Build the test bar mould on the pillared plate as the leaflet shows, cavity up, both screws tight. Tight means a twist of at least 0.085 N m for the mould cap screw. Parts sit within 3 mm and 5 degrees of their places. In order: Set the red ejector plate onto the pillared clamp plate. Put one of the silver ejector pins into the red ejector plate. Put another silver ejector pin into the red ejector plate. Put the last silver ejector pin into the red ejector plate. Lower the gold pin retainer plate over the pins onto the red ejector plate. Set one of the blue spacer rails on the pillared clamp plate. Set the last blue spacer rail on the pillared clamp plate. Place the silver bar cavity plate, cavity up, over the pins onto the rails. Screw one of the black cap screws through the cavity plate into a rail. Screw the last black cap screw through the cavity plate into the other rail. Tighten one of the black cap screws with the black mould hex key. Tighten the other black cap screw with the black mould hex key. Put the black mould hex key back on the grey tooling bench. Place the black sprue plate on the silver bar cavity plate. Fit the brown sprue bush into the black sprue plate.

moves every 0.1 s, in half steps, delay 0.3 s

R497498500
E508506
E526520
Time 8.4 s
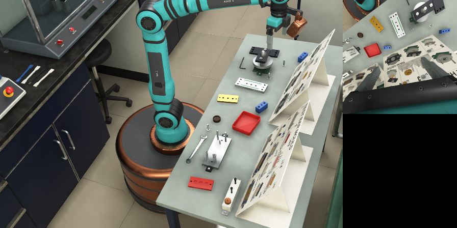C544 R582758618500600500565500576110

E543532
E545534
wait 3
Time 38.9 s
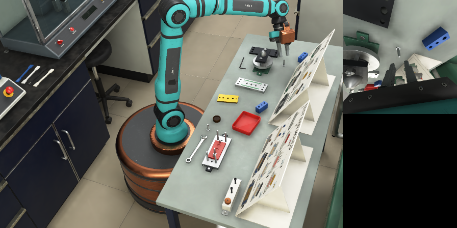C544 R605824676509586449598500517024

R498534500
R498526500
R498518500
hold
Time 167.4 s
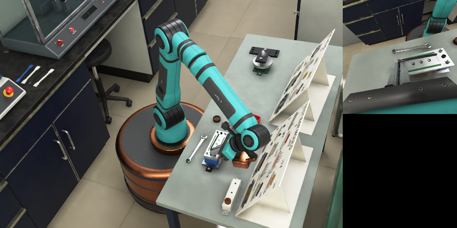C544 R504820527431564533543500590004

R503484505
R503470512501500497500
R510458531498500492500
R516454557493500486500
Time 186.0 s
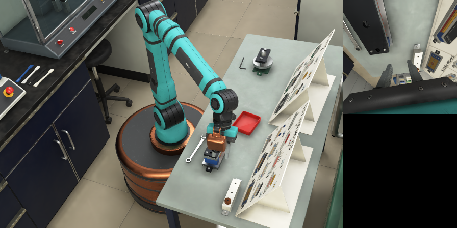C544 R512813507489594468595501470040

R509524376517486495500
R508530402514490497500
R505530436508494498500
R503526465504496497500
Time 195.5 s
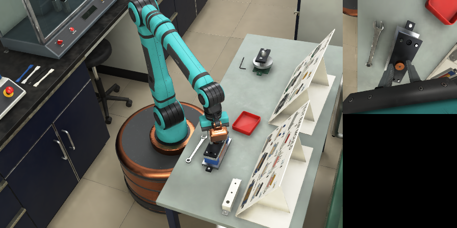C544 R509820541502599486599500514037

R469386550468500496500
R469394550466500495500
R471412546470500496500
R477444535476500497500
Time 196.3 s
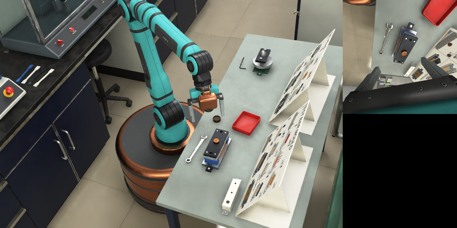C544 R502794552506592461599500514110

hold
hold
hold
hold
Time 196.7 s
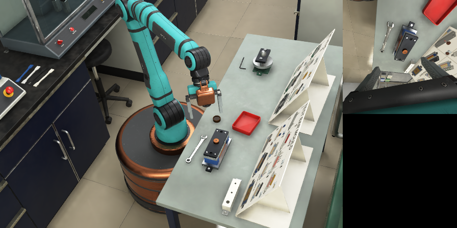C544 R502793553506591458599500514110

hold
hold
hold
hold
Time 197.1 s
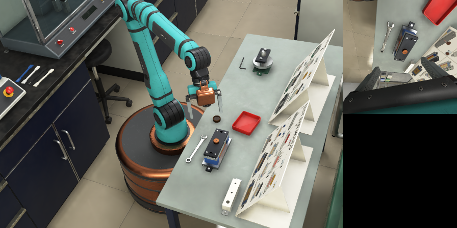C544 R502793553506591458599500514110

hold
hold
hold
hold
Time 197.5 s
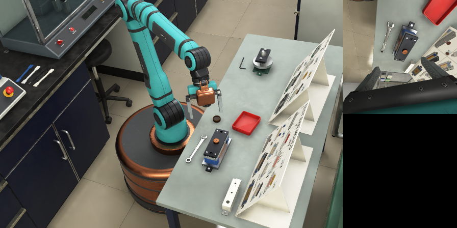C544 R502793553506591458599500514110

done
